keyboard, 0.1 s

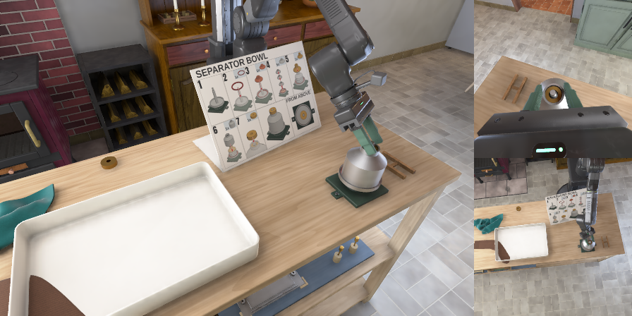R 334 422 556, 55 73 -41, -60 0 -80, 43. Base. Camera 574, 0 64 77, 100 0 0

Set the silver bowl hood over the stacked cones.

> z26
